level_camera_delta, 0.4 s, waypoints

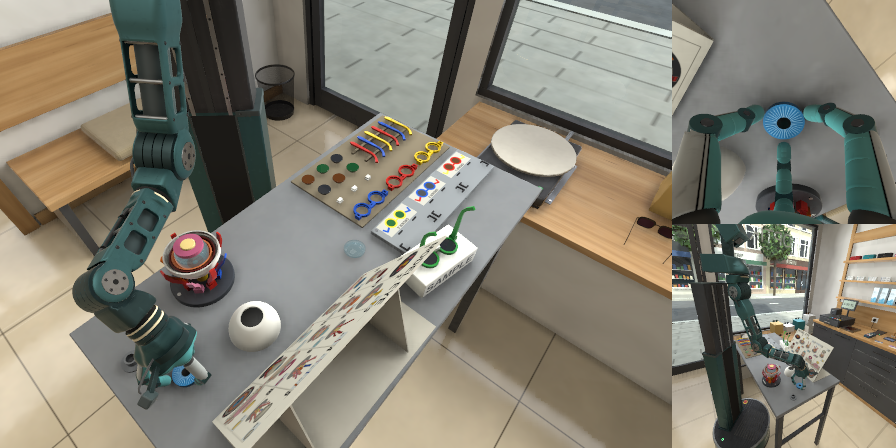R -277 738 281, 0 100 0, -88 0 48, 53, tips 0 -35 152, 30 17 152, -31 18 152. Base. Camera 759, 1 75 66, 100 -1 0

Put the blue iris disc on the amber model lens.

R500499500500499500487t500508500i494497500m506497500 B500500500
